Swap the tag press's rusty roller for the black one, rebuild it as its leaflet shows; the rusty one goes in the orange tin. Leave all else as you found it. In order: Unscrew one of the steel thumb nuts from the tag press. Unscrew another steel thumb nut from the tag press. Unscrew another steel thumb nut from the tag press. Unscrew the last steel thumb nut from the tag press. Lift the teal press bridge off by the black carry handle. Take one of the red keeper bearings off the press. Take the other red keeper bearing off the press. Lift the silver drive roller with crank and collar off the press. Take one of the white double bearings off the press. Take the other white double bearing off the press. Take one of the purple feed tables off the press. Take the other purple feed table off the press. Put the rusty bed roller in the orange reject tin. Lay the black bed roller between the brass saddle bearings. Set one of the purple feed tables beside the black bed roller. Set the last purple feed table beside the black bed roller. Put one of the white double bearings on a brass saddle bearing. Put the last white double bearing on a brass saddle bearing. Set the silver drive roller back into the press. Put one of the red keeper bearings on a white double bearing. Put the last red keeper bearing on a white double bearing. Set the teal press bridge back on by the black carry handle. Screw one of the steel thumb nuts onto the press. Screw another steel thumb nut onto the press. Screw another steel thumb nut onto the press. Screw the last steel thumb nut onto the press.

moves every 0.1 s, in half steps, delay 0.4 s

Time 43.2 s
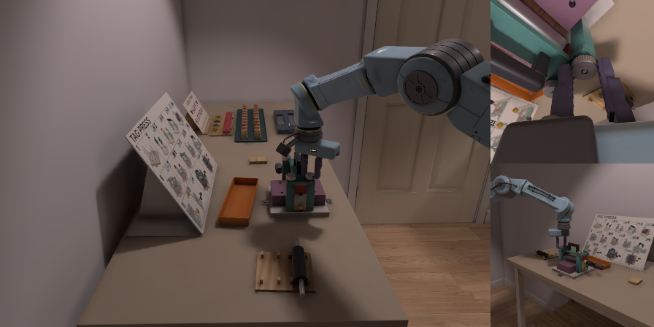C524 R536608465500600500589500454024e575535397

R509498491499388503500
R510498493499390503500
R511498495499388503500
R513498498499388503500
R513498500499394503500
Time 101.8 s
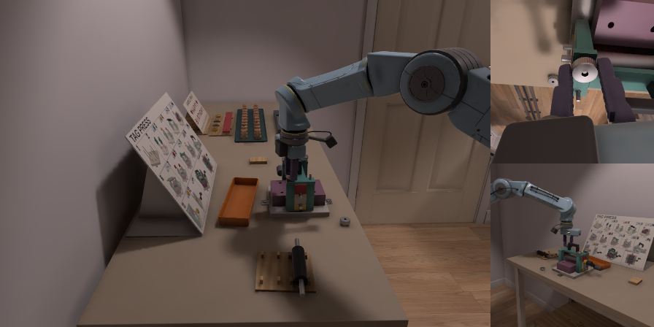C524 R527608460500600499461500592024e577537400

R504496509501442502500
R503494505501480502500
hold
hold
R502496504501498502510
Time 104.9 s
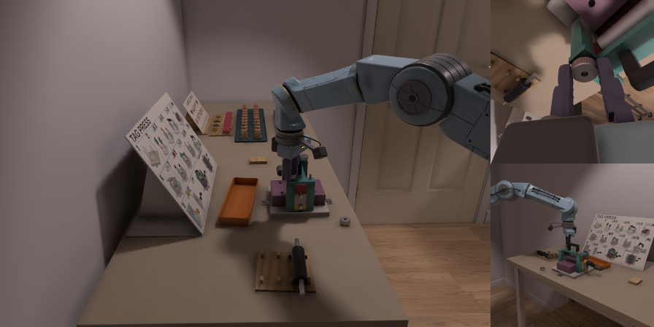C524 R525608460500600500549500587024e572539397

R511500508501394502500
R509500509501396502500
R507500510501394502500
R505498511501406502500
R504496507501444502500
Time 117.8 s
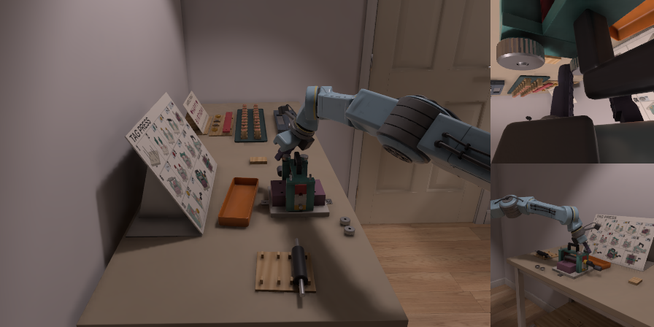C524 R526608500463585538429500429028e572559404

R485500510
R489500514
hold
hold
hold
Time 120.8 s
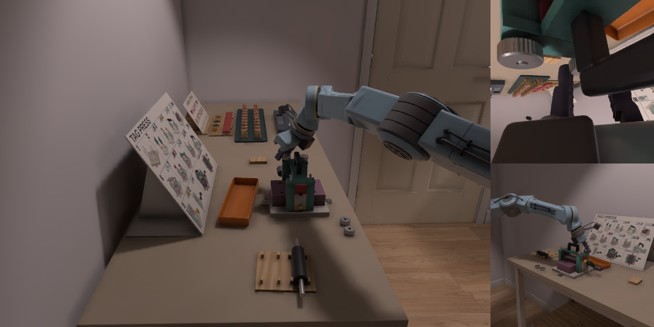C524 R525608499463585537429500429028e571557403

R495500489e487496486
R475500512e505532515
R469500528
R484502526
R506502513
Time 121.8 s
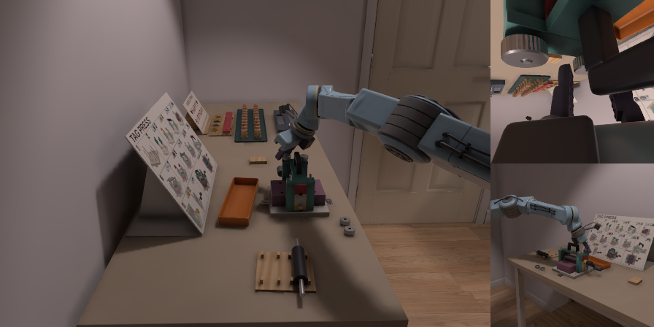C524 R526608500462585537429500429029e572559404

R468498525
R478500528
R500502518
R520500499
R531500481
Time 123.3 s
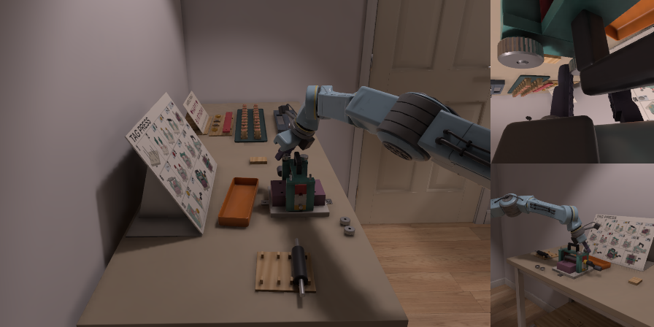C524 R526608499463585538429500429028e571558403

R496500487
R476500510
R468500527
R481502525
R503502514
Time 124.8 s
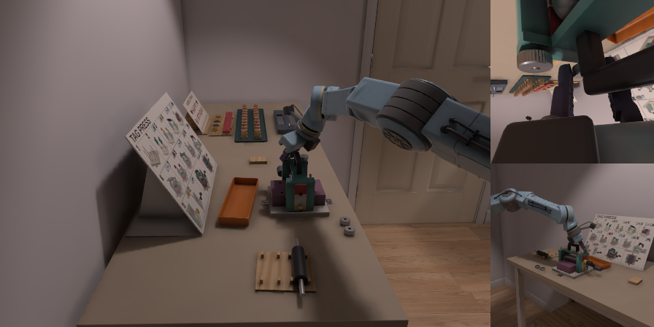C524 R528608497463585538429500429028e568551399

hold
hold
R519500489
R532500473e470446461
R525500470
R506500479
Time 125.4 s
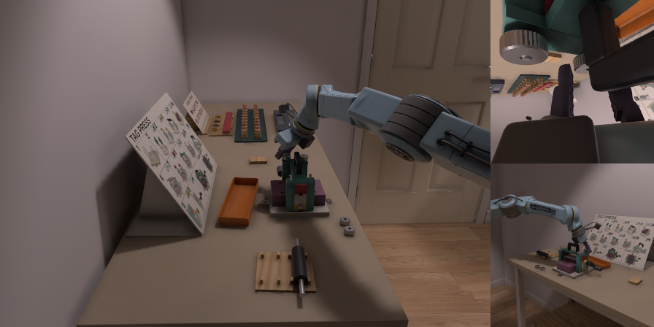C524 R526608500462585537429500429029e573559405

R483500502
R467500523
R476502528
R498502519
R517498503
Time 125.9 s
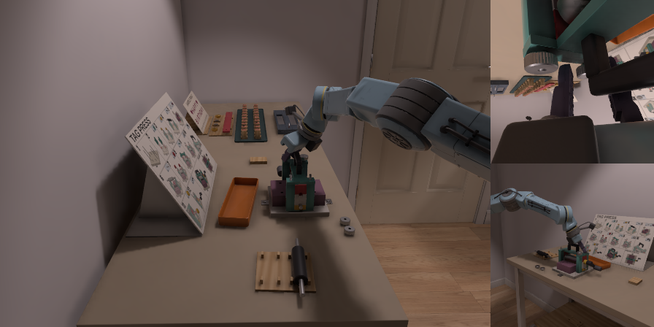C524 R530608496462585538429500429028e568551398

R530500483
R529500473
R513500476
R496500491
R487498506
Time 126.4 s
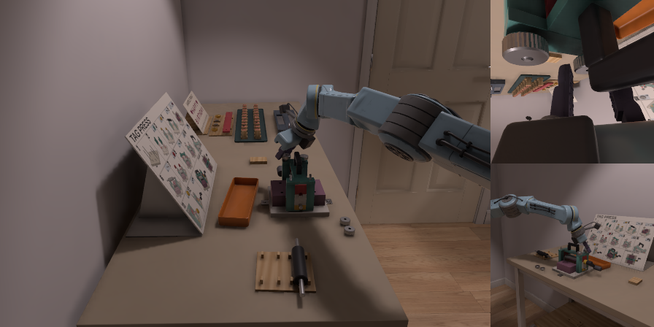C524 R526608500463585538429500429029e571558404

R491498513
hold
R496500502
hold
R500500500500500500471
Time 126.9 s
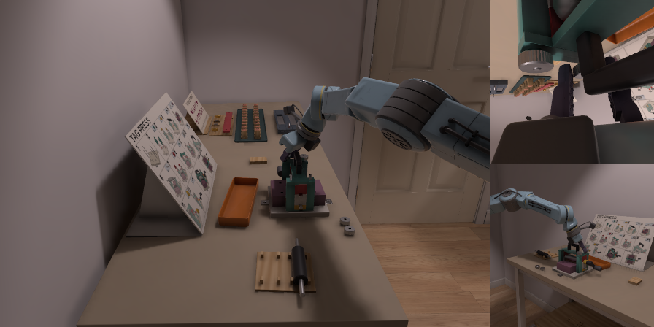C524 R529608496463585538429500429028e568552399

hold
hold
hold
hold
hold
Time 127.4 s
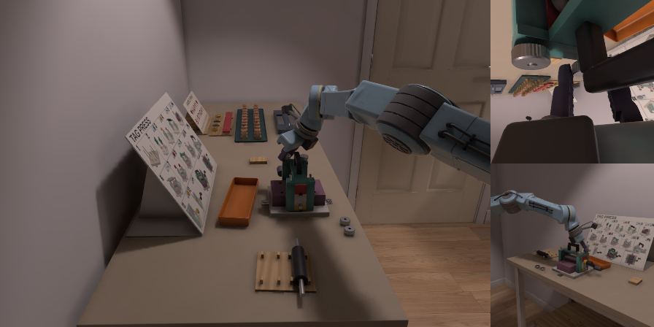C524 R528607497463585538429500429026e569553400

hold
R500496500
R500494500
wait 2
R500496500500500500510
R499498503500500500504
R490502507
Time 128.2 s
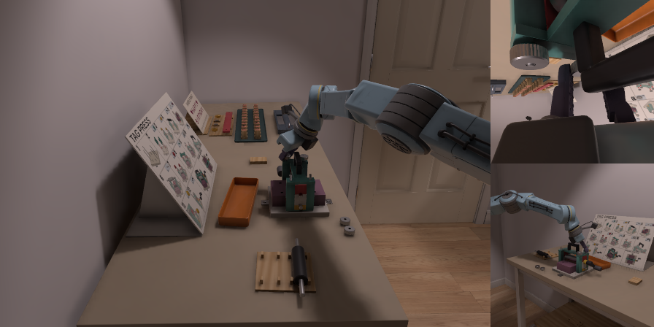C524 R527607497463585538429500429024e569553400

R482504513
R490504516
R506502513
R522500496
R531498476
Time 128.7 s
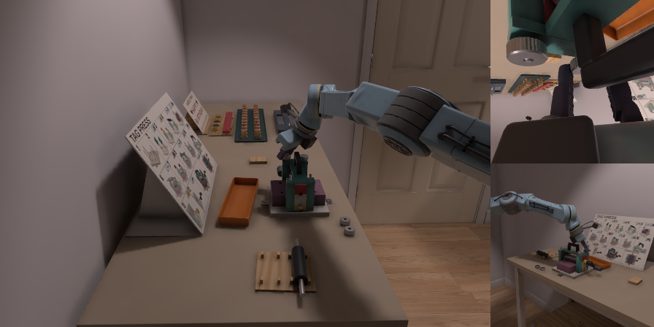C524 R526607498463585538429500429028e570555401

R525500470
R504500480
R482500500
R468500520
R474502528
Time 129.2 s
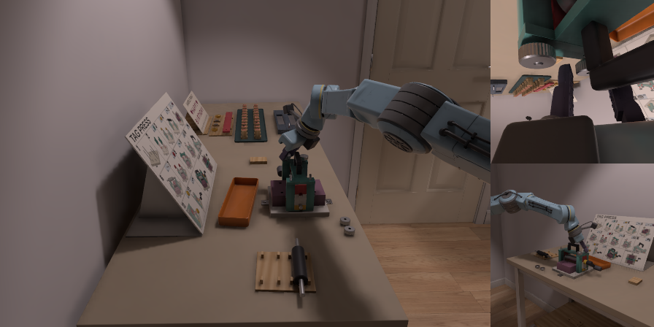C524 R529607497462585537429500429029e570553401

R494502521
R516500506
R529500486
R529500473
R515500475e480466472
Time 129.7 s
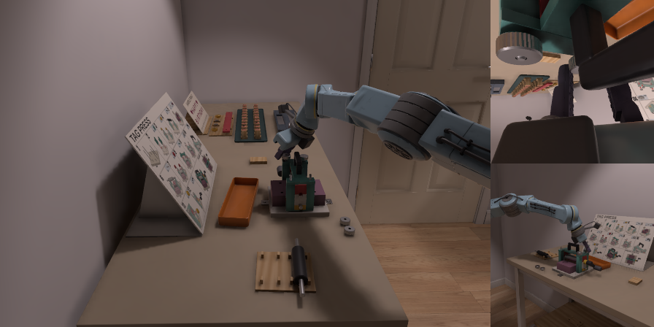C524 R525608499463585537429500429028e571557403

R496500487e485492483
R487502504
R490500516
R494500510
R496500502
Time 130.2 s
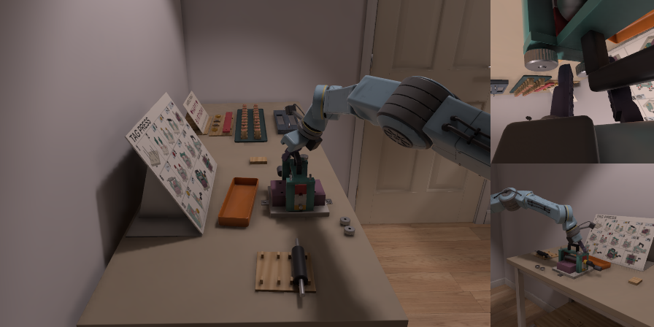C524 R530607496462585538429500429028e569550399

hold
R500502500500500500471
hold
hold
hold
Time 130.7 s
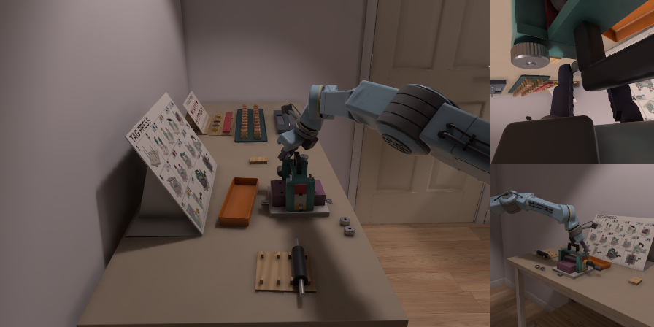C524 R527607497463585537429500429028e569554400

hold
hold
R500498500
R500496500
R500494500
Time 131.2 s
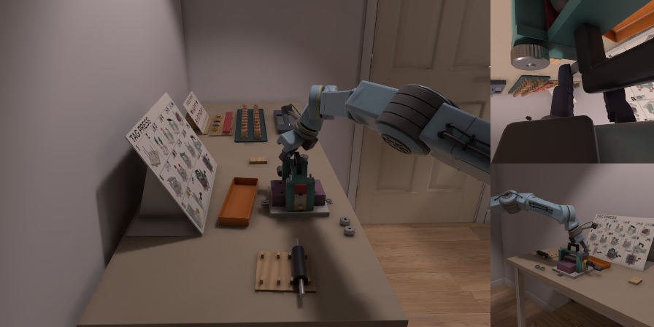C524 R527608497463585537429500429024e569554400

hold
hold
hold
R500484500
R503468501500502500500
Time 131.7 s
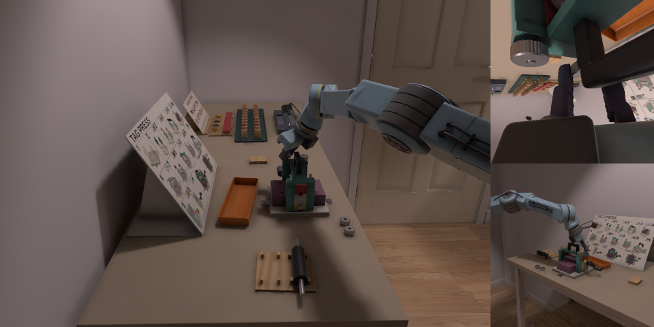C524 R527607497463585537429500429024e569553400

R518460509500506500500
R536462520500508500500
R563472534500514500500
R583488542500520500500
R588516544500522500500
R582540540500520500500
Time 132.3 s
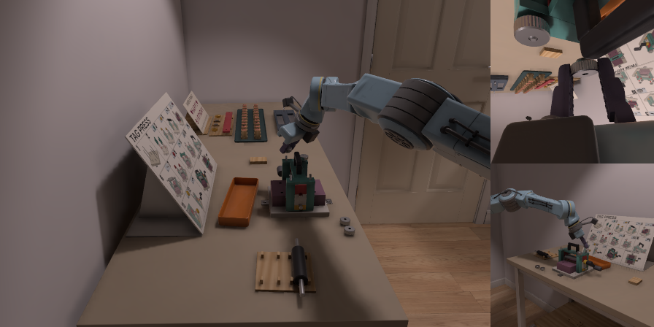C524 R528602497463585538429500430024e570551400

R569566533500516500500
R555584526500512500500
R538594519500508500500e507556519
R526600512500506500500
R514594506500504500500
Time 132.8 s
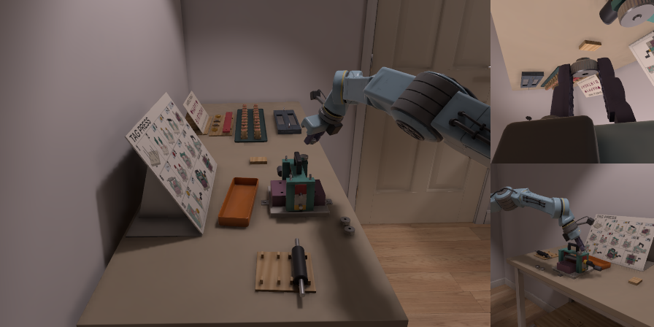C524 R550602508470585544417500444024e577550406

R507580501
R502558499
R500534500
R500514500
hold
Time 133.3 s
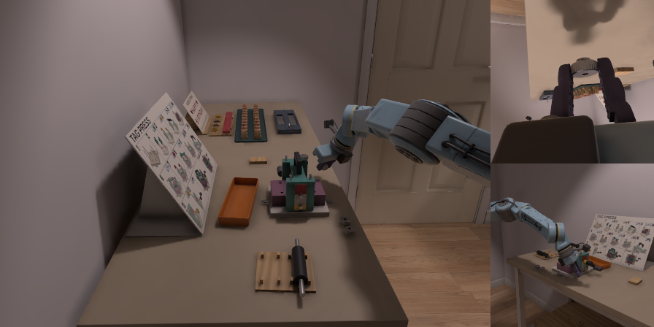C524 R559624513474585546413500450024e580564411

hold
R500500500500500500500
hold
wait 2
R500500500500500500510
R500500500500500500509
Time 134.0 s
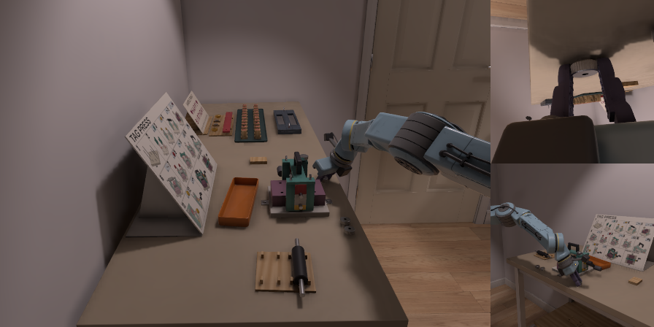C524 R560635513473585546413500450024e581569412

hold
hold
hold
hold
R503502501
R506498504
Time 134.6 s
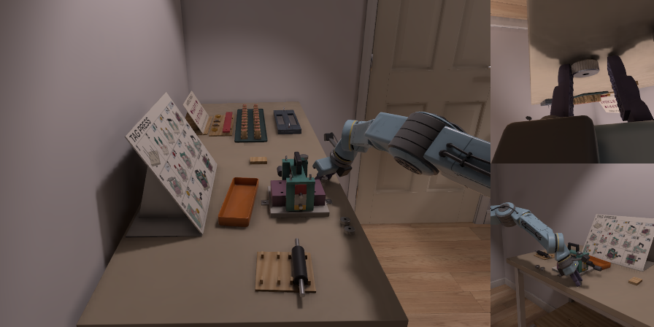C524 R560635513473585546413500450033e581569412

R504480503
R502458499500498500500
R499446485496482497500
R498446470490462494500
R499446452488438488500
R496448437485416483500
R493452432485404478500
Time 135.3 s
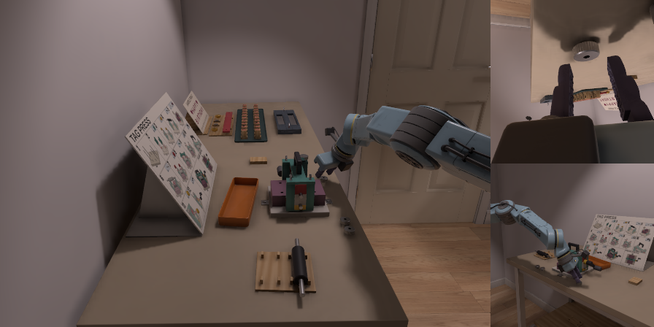C524 R560629513473585545414500448033e581566412

R495456436488400475500
R492460442493400472500
R490462447499398471500
R483468457504400471500
R479470466509398473500
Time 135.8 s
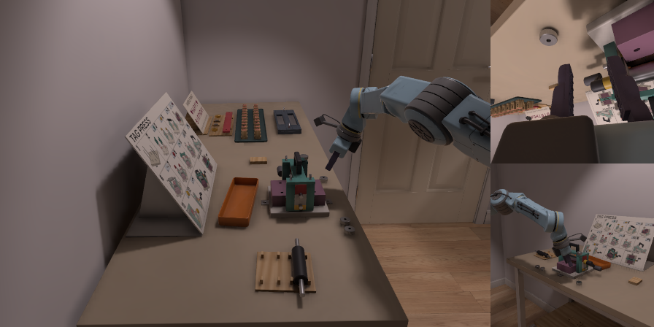C524 R560616498467594512467501406033e586554412

R475472477515398475500
R472472485520398477500
R467474492525398483500
R462476499527398487500e457456457
R458478509528402493500e471462463
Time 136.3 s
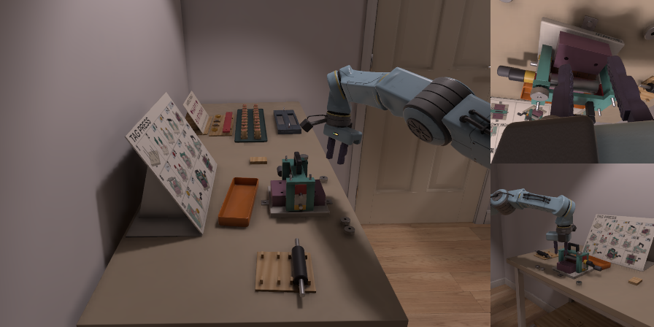C524 R556606487492600496558501419033e585554412

R453480518530400498500
R451486524531400505500
R451494526527406509500
R459506525520426510500
R473520518513452509500
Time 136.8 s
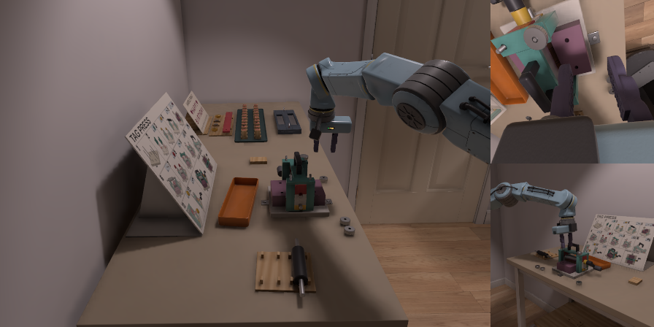C524 R546600487499598518600501501033e576545403

R484532508507476505500
R495542504
R500538500
R500530500
R501518502
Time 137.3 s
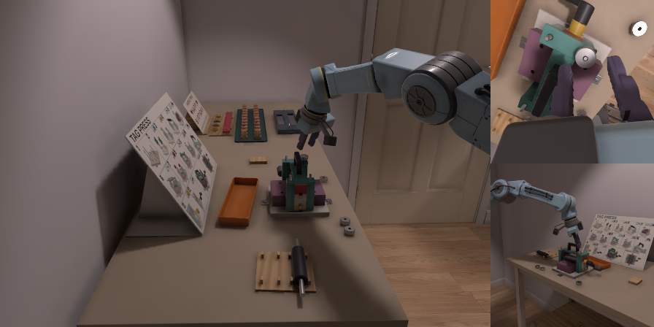C524 R536601492477593528577500563033e580541404

R504510505500500500466
hold
R503502501
hold
R503502501
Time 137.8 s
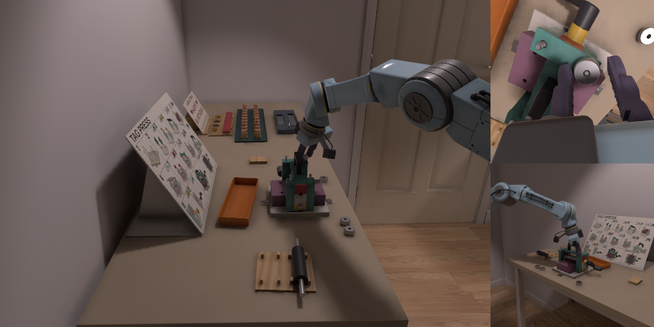C524 R535609492476593528577500564033e580544405

hold
hold
hold
R502502499500482500500
R503500496500462500500
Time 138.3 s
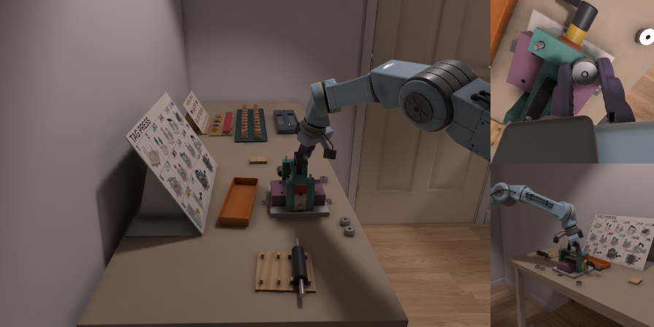C524 R536609493476593529577500564024e580545405

R503500496501454502500
R503500496501460502510
R504500498500492500504
R504500498498522501500
R514500493500524500500
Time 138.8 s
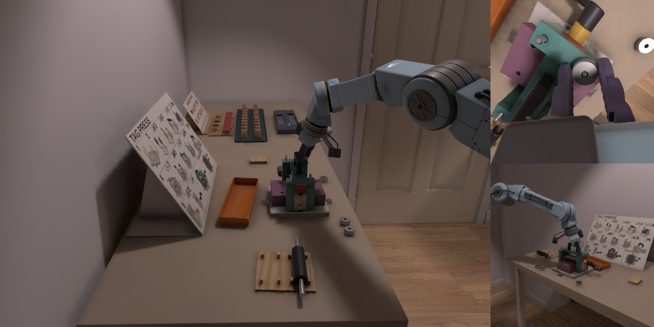C524 R536609492471593524564500577024e582545407

R523500484
R517498480
R497498486
R471500505
R462502527
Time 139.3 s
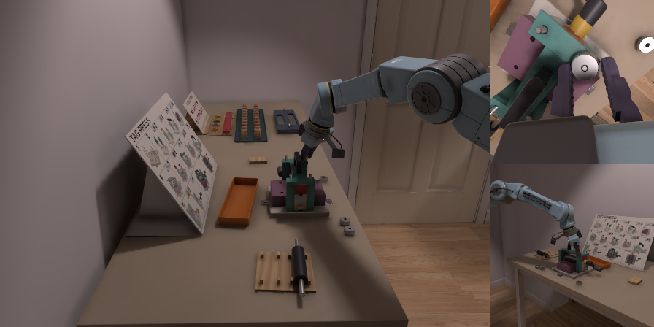C524 R537609491471593524564500577028e583542407

R462502532
R481502525
R506500513
R528500493
R539498474
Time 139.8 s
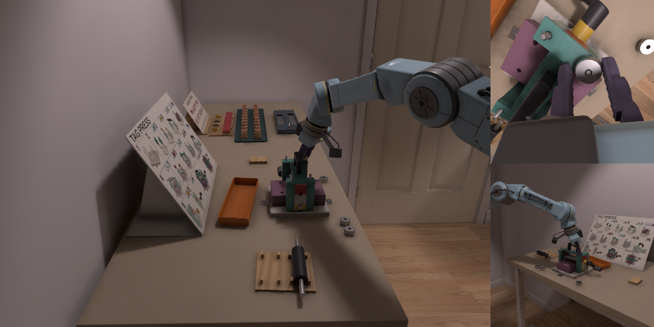C524 R534609492472593524565500576028e582544407

R539498470
R519498475
R493498490
R468500511
R461502530
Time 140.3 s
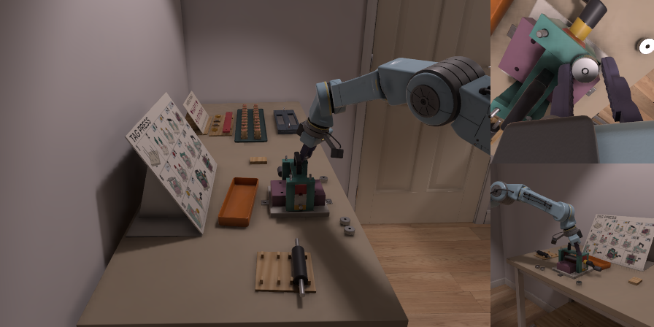C524 R538609491471593524564500577028e583543407

R466502530
R490502520
R514500506
R531498487
R541498471e508422476
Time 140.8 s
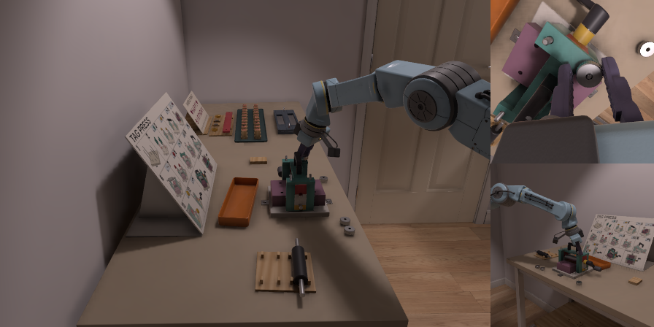C524 R534609493472593524565499576029e582545407

R534498470e504436476
R512498479
R483500497
R467500518
R460502533
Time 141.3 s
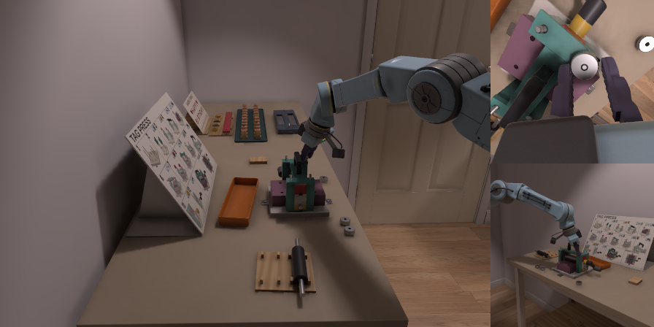C524 R537609491471593524564500577028e583542407

R471502527
R497502517
R522500500
R535500481
R541498471
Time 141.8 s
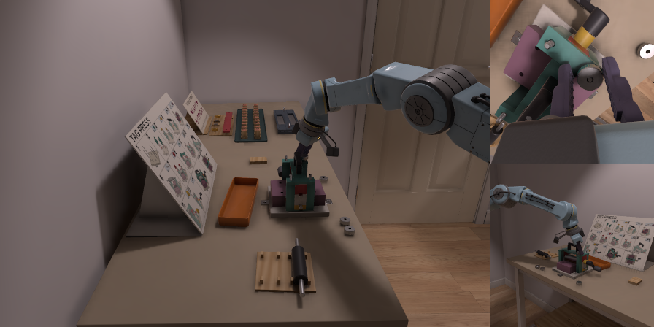C524 R533609493472593524565500576028e581547407

R525498474
R503498483
R477500502
R462502523
R460502533
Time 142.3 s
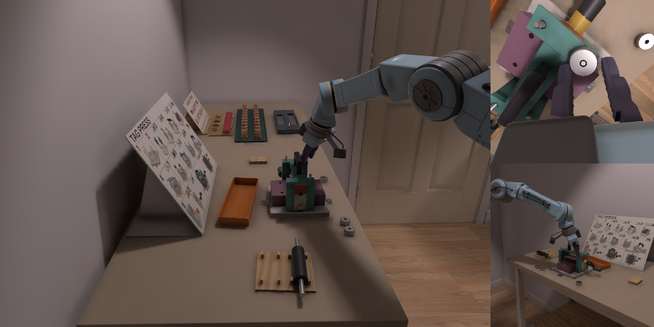C524 R539609490471593524564500577028e583541406

R481502525
R504500513
R526500494
R537498475
R541498469
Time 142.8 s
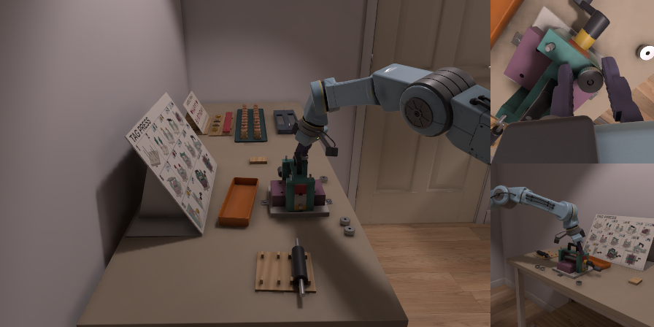C524 R533609494472593524565500576028e582548408

R519498475
R496500487
R470500508
R461502530
R464502531
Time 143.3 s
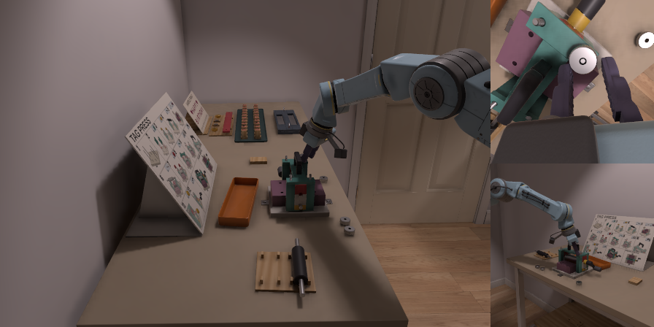C524 R539609490471593524564500576028e584540406

R488502521
R513500509
R531500490
R540498472
R535498472
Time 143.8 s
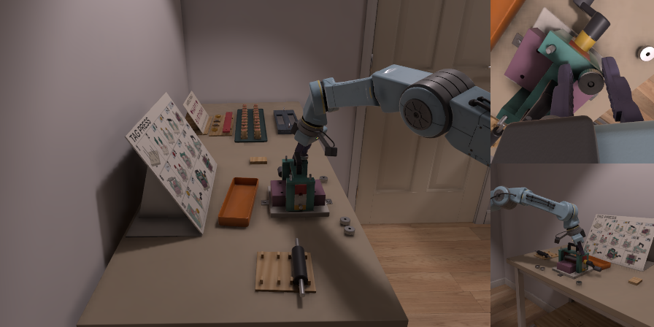C524 R532609494472593524565500576028e582549408

R514498478
R488498493
R467500514
R460502533
R471502527
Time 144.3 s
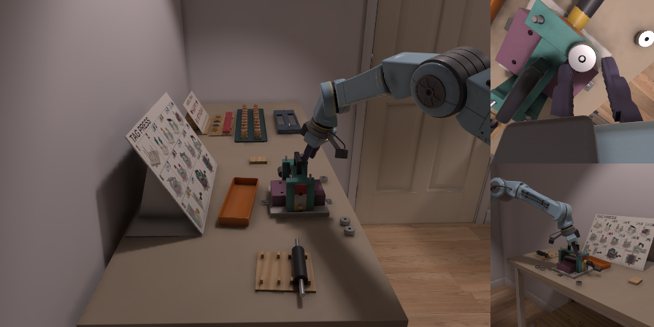C524 R539609489471593524564500576028e584539406

R494502519
R513500505
R522500487
R520500481
hold
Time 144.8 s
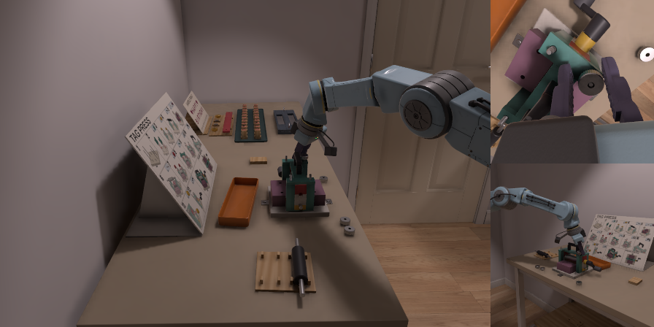C524 R533609493472593524565500576028e582549408

hold
R516500492
R527500482
R517498480
R497498488
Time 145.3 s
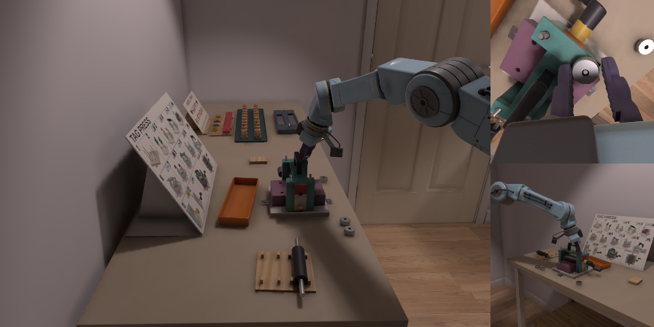C524 R536609492471593524564500576028e583544407

R471500505
R461500526
R462502532
R483502524
R508500512
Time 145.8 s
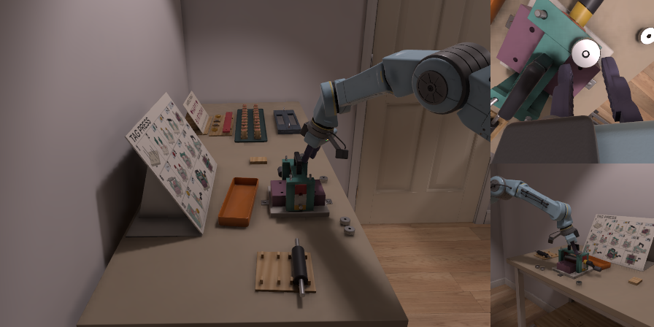C524 R538608489471593524565500576029e584537405

R528500493
R537500475
R539498470e507430474
R517498476
R493498490
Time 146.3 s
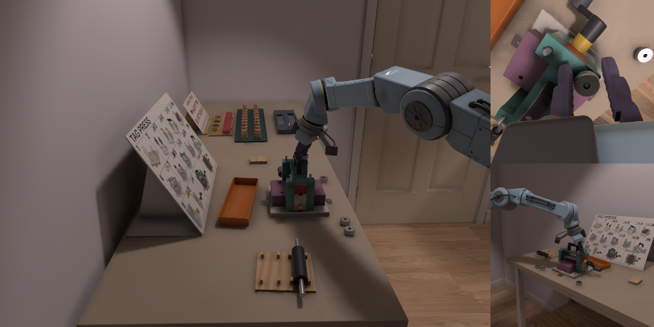C524 R534609494471593524564500577028e582550409

R470500512
R461502530
R466502530
R490502520
R514502506
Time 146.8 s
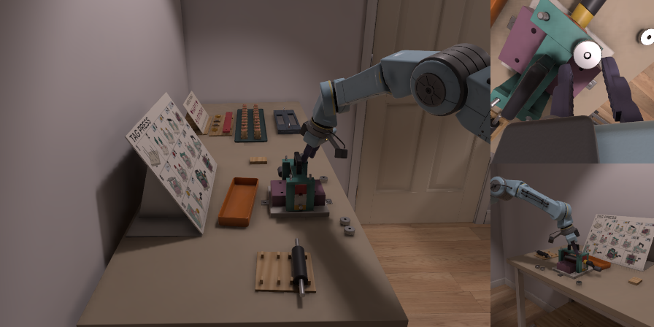C524 R538608489471593524565500576029e583538405

R533500486
R541498471
R532498471
R512498479
R485498496
